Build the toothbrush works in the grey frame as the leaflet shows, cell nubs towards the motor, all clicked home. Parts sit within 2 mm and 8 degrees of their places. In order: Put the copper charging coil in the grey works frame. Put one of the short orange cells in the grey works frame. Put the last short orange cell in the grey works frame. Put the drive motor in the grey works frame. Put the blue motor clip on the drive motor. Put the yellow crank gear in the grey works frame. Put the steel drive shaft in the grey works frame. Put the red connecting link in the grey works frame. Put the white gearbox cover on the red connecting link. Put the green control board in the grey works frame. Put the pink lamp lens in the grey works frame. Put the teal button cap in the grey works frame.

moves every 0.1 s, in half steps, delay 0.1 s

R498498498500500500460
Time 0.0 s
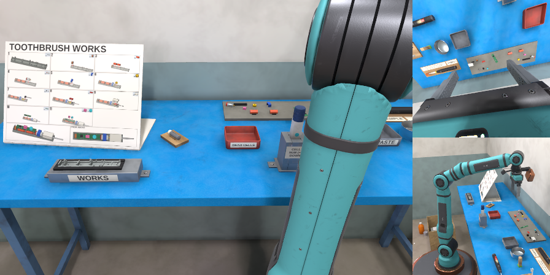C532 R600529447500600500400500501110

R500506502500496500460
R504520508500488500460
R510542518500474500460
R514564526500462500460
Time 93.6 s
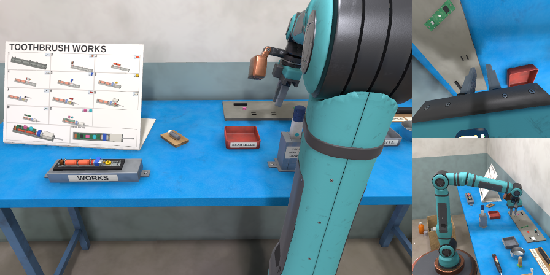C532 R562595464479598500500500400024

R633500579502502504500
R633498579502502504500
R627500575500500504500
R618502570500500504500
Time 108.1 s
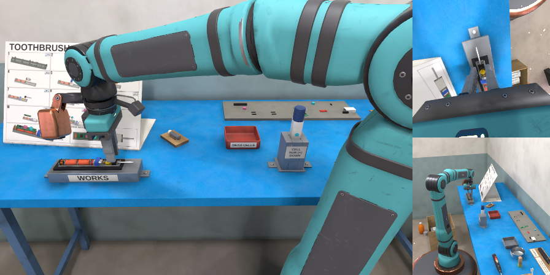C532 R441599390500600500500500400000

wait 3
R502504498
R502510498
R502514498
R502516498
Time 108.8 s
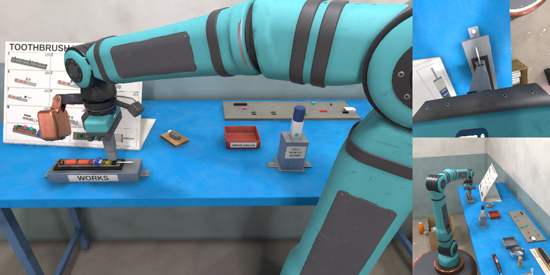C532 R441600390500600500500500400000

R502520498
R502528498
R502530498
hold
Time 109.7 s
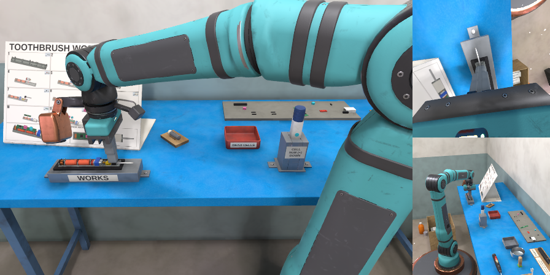C532 R441601390500600500500500400000

hold
hold
hold
R502498498500498500512
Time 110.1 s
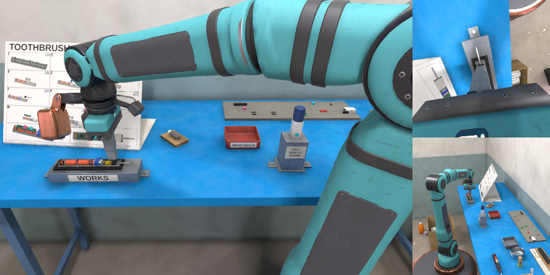C532 R441599390500600500500500400000

hold
hold
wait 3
R502500498
R502502498
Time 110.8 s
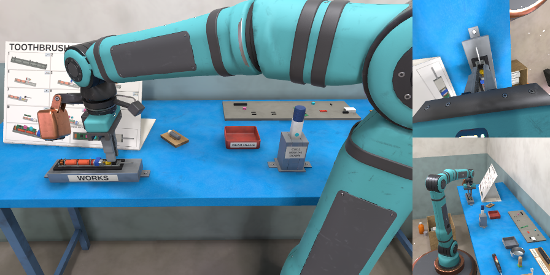C532 R441599390500600500501500400012

R502504498
R502506498
R502508498
R502508498
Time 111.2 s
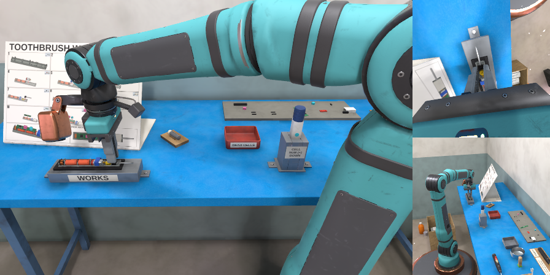C532 R441600390500600500501500400012

R502506498
R502504498
hold
hold
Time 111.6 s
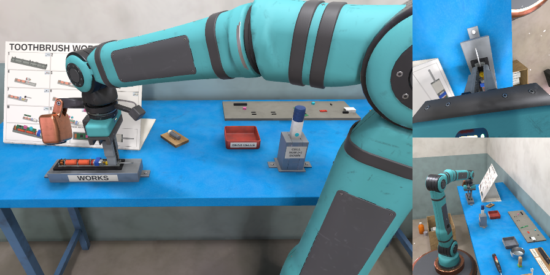C532 R441602390500600500501500400012

hold
R500498498500500500488
hold
hold
hold
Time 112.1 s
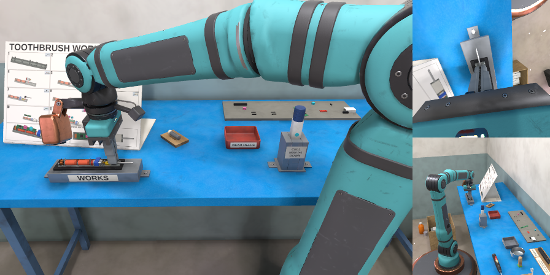C532 R441602390500600500501500400001

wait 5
R502496500
hold
R502494498
hold
hold
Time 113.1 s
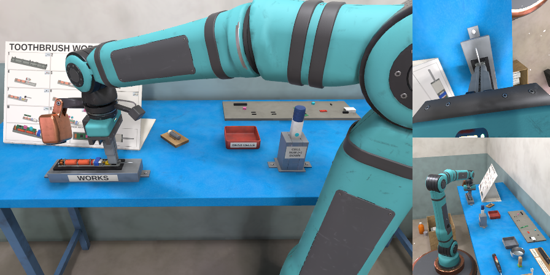C532 R441601390500600500501500400001

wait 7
R502500498
R502502498
hold
R502502500
hold
hold
R502502498
hold
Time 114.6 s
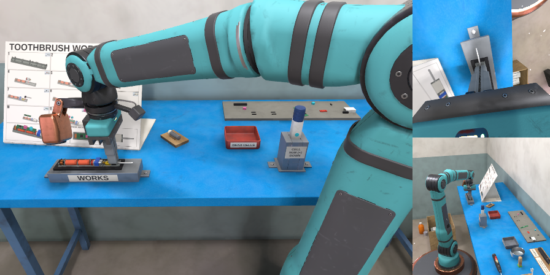C532 R441601390500600500501500400001

hold
R502502498500502500520
hold
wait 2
R502490498
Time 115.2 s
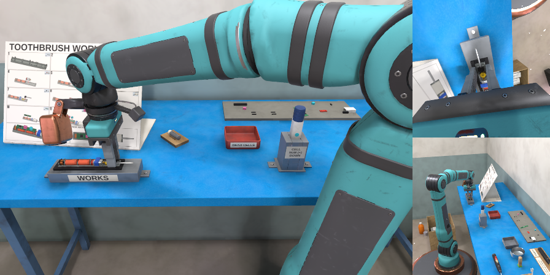C532 R441602390500600500500500400021

R502476498
R512464504
R530464512
R556472526500498500500
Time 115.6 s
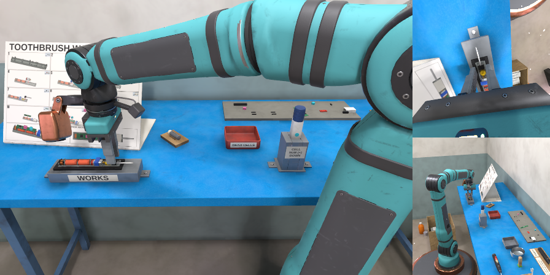C532 R442598390500600500500500400021

R580484540
R604494553
R623498561
R633498568
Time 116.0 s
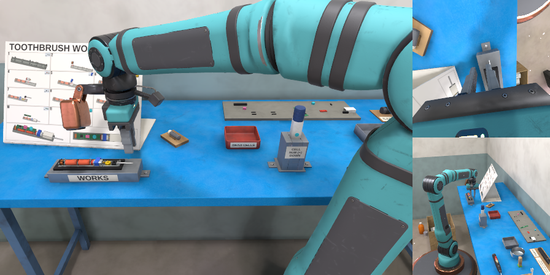C532 R456596398500600499501499400021

R639498570502498500500
R639498572
R639498572
R638498571
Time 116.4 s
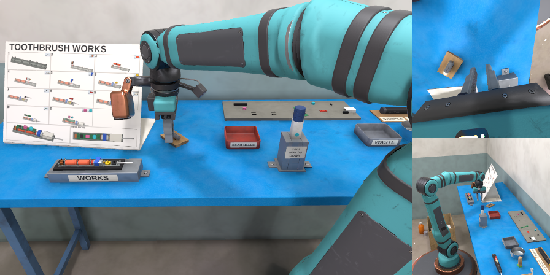C532 R480596411499600500502500400021

R638500572
R640498572502498496500
R640498572
R640498572
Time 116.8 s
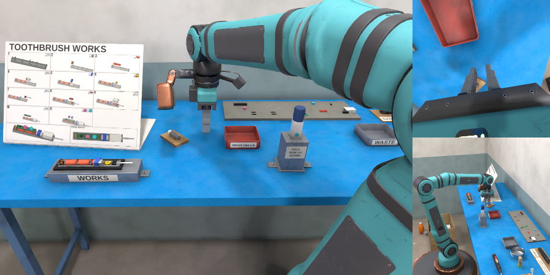C532 R504596424499600500503500400021

R640500573500498498500
R640500573
R639498571
R639498572
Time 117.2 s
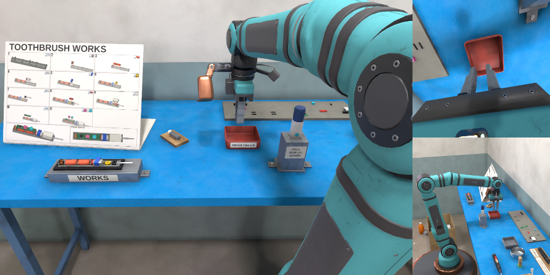C532 R529596437499600499504500400021

R639498572
R639500572
R639498572502498498500
R639498572
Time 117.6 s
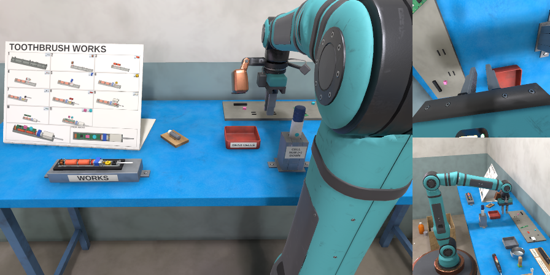C532 R553596449499600500504500400021

R639498573
R638500571500498496500
R638500572
R632500569
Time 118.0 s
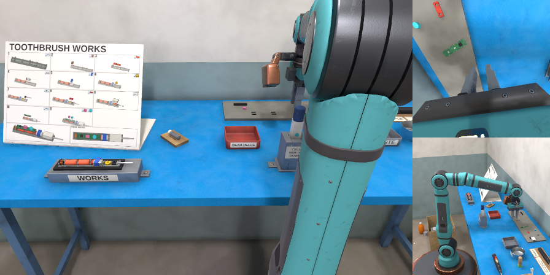C532 R577596462499600500505500400021

R621502563
R601510554
R578524541
R553534527
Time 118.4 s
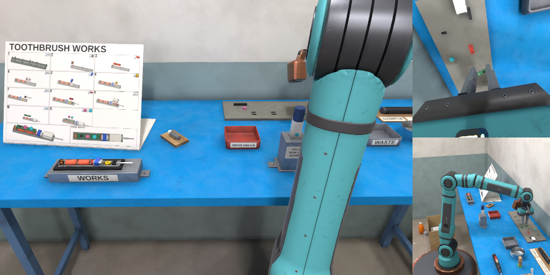C532 R598597473500600500506500400021

R529536514500498498500
R510530505
R500520500
R498510500
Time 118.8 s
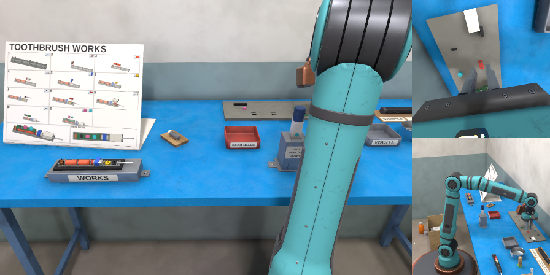C532 R604603476500600500506500400021

hold
hold
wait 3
R496496498
hold
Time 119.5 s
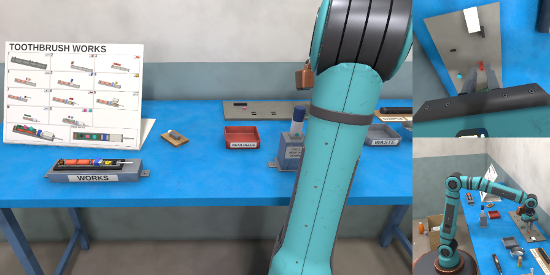C532 R604604476500600500506500400021

hold
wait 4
R496506498
R496516498
R496522498
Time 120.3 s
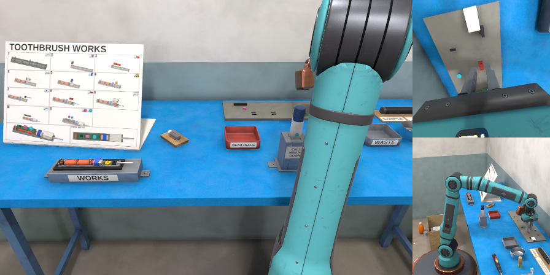C532 R603605476500600500507500400021

R498520498
R498514498
R500510498
hold
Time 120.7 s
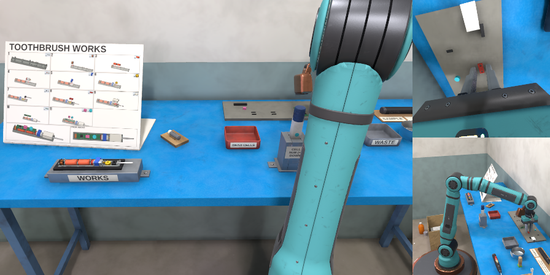C532 R603609476500600500507500400021

hold
hold
R498498498500500500479
hold
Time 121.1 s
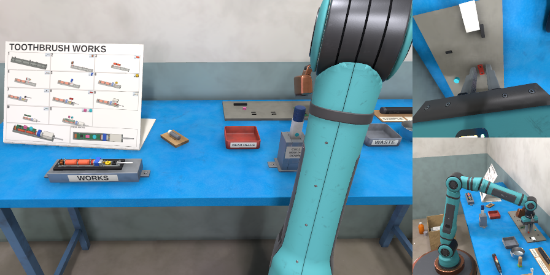C532 R603609476500600500506500400017

hold
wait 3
R498482500
R496466498
R486444493
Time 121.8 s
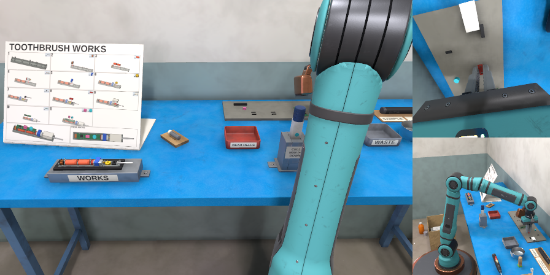C532 R603608476500600500507500400010

R473436484
R448440471
R422454459500502500500
R393474443
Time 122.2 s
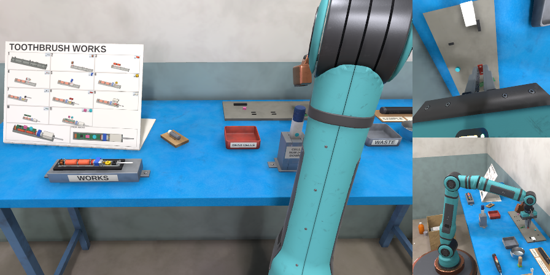C532 R598598473500600500506500400010

R374486434
R364494427
R362496427502502502500
R360498427
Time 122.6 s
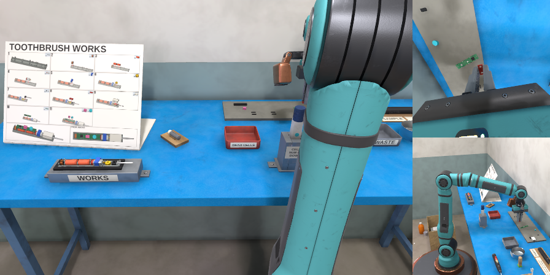C532 R576596462501600500506500400010

R359498427500502502500
R359498426
R361498426
R361500424
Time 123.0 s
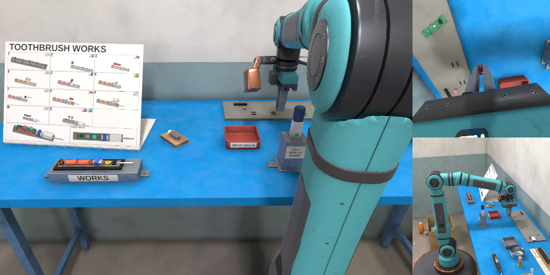C532 R551596449501600500504500400010

R361500425500502502500
R361498427
R360498427
R362498426
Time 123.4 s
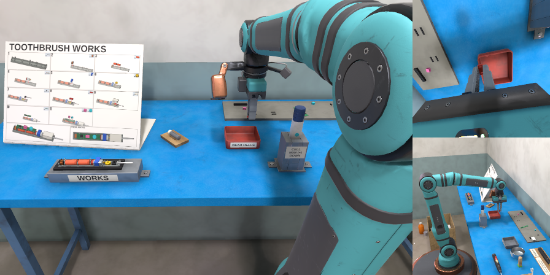C532 R526596436501600500503500400010

R362498424
R360498426
R360498426500502502500
R360500426
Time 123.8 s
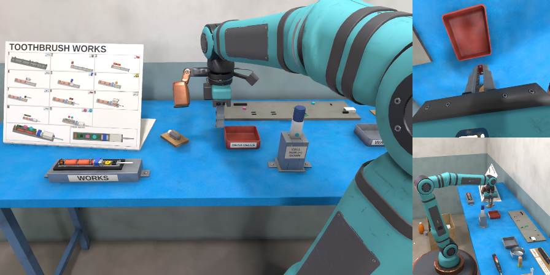C532 R502596423501600501503500400010

R360498426
R359498425
R359498426498502504500
R361500426
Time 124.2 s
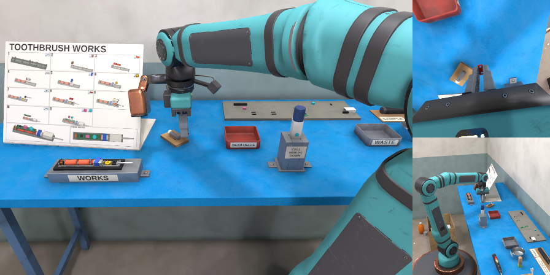C532 R477596410502600501502501400010

R363498428
R371498432
R381498439
R399500447
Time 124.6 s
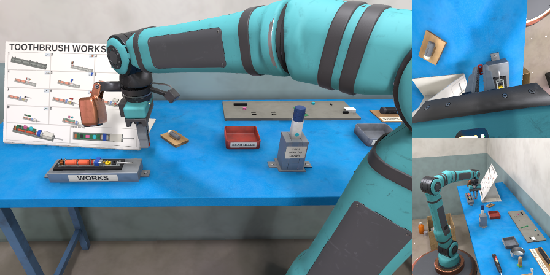C532 R454596398501600501502500400010

R419502457
R444508469500502502500
R466514482
R484514490
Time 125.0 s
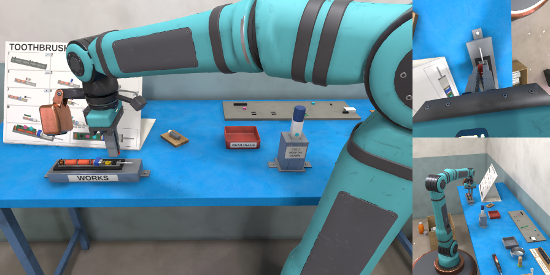C532 R440597391500600500501500400010

R494512496
hold
hold
R502498498
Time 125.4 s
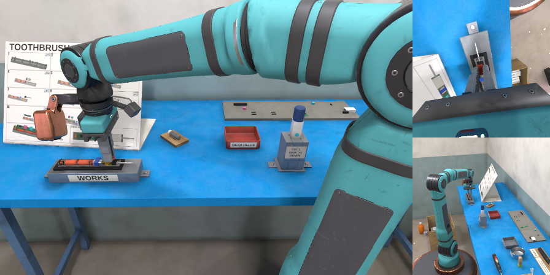C532 R439599390500600500501500400010

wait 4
R504498498
R506498498
hold
hold
hold
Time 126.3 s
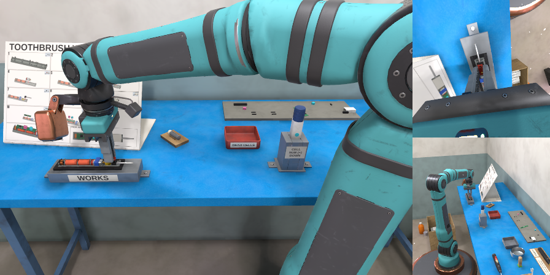C532 R439599390500600500501500400010

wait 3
R502500498
R502504498
R500506498
R500506500
R502506500
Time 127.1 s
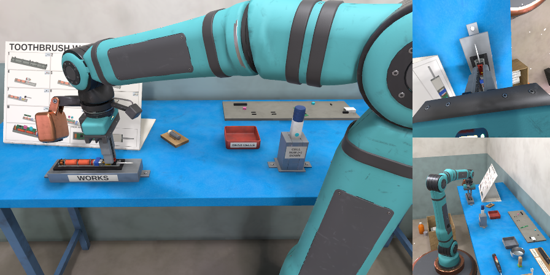C532 R439601390500600500501500400010

R502504498
R502504498
hold
hold
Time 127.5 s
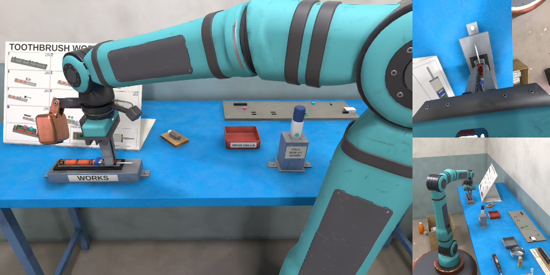C532 R439602390500600500501500400010

R502498498
hold
hold
R502498498500500500522
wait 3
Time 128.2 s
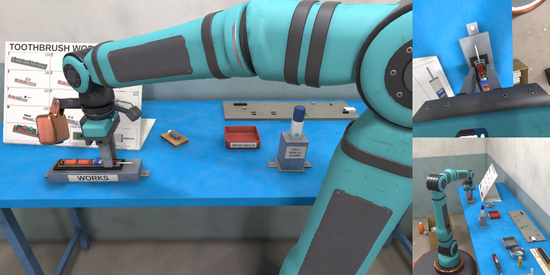C532 R439602390500600500501500400032

R502490498
R502474498
R514464504
R532466512
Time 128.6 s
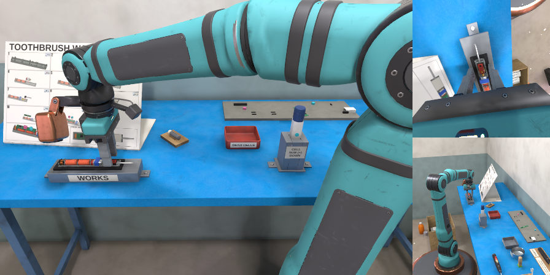C532 R440599390500600500501500400032

R562476526
R590486539500500500500
R616494549
R633498557
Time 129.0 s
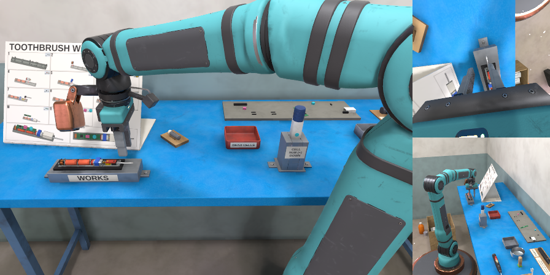C532 R453596396500600500501500400032

R643498564
R647498566
R649498566
R649498566
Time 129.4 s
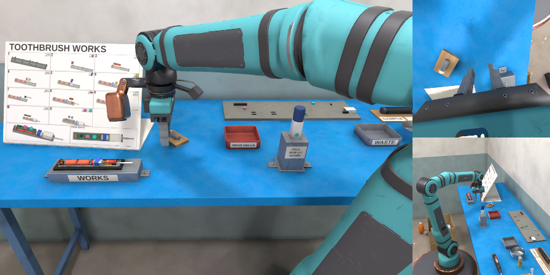C532 R478596408499600500501500400032

R649498566
R649498566
R649498566502498496500
R649498566
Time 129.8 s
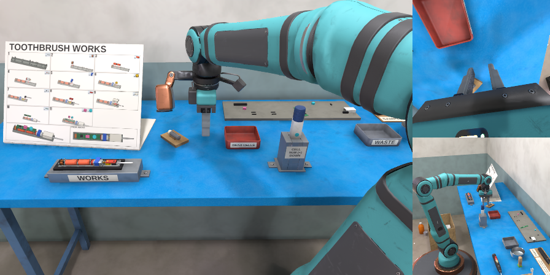C532 R505596420499600500501500400032

R649498566
R649498567
R649498567
R649498567500500498500
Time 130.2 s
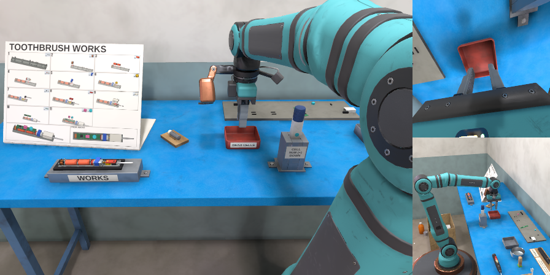C532 R531596432499600500502500400032

R649498567
R651498567
R650500566
R650500566
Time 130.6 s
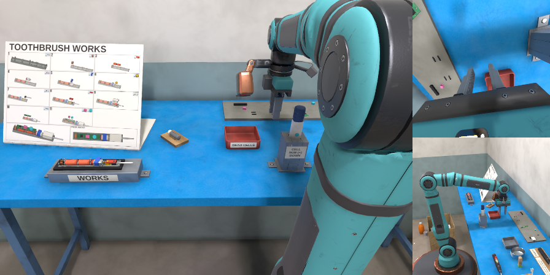C532 R557596444499600500502500400032

R648498566
R648498568
R648498567
R648500567500498498500
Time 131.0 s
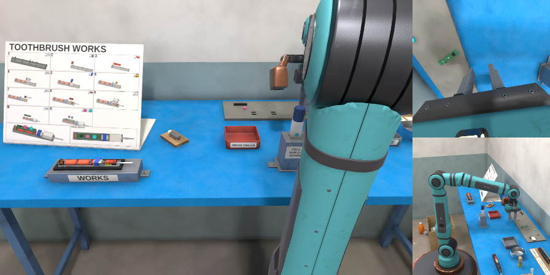C532 R583596456499600500502500400032

R649500565
R648500566
R642500563
R632500560
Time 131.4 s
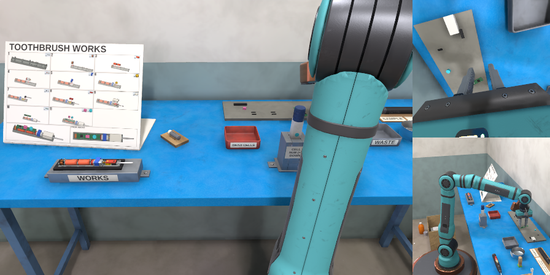C532 R609596467499600500503500400032

R612510552
R589524541
R559534528
R532536515
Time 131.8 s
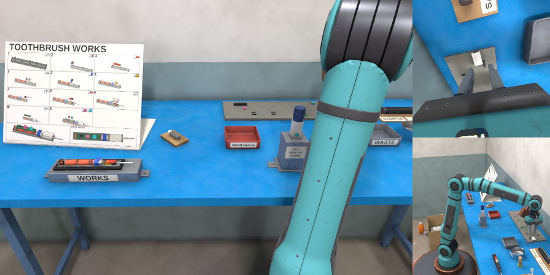C532 R626599475499600499503499400032

R512530504
R502520500
R500510498
hold
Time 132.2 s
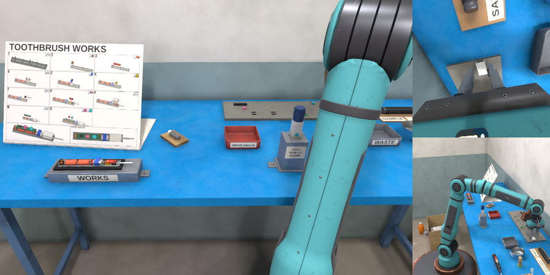C532 R628604476500600500503500400032

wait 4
R496496500
R494496500
hold
hold
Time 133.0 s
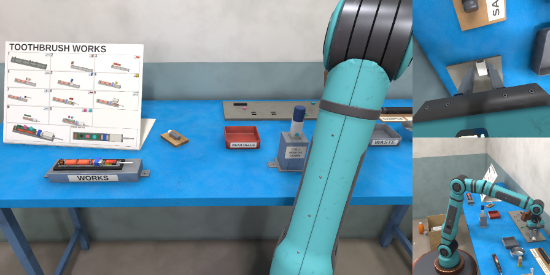C532 R628604476500600500503500400032

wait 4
R498502498
R498508498
R498514498
R498516498
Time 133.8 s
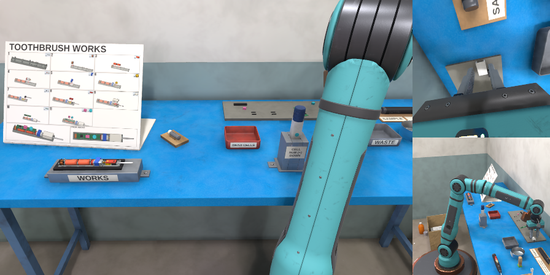C532 R628605476500600500503500400032

R498514498
R498510498
hold
hold
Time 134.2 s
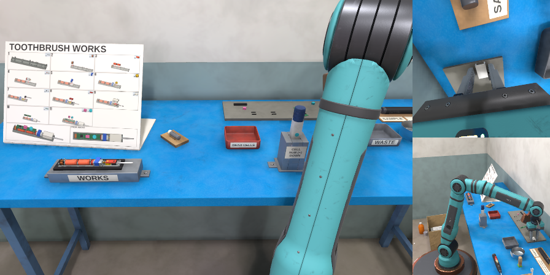C532 R628608476500600500503500400032

hold
R498496498502500500468
hold
hold
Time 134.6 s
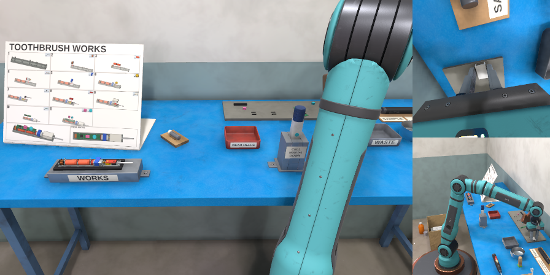C532 R627608476500600500503500400021

hold
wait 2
R498482498
R496464498
R486442492
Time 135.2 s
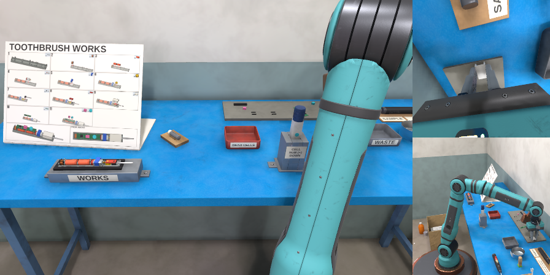C532 R627606476500600500503500400021

R470434485
R441440472
R411454459
R384476445
